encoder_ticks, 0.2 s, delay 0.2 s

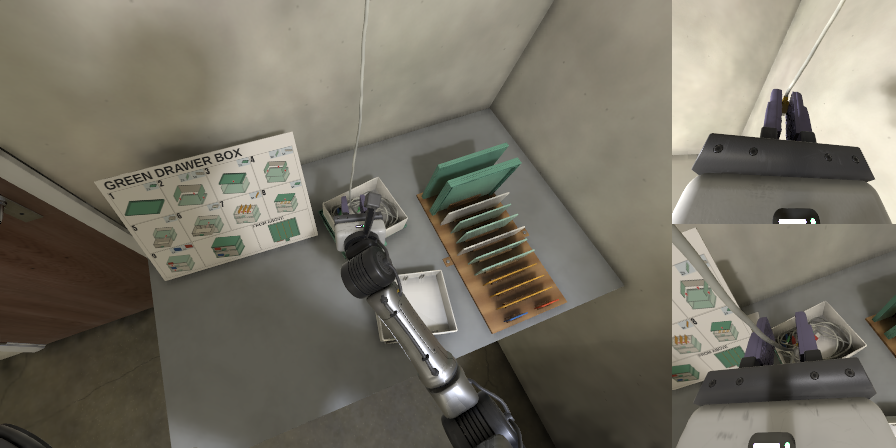R joints 20 6 -51 103 -21 -50 -139, 522 73 216, 87 38 -32, 40 -92 0, 29. L joints 143 25 -84 72 104 -73 -132, 502 69 953, 76 -46 -47, 35 89 -30, 10. Torso joints 577. Base. Head 17 66. Camera 217 18 803, 39 12 -91, 30 -95 0
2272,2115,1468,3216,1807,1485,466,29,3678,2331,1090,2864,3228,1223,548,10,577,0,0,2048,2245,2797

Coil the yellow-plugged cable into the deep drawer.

2272,2115,1468,3216,1807,1485,466,0,3678,2330,1090,2864,3228,1223,548,0,577,0,0,2048,2245,2797
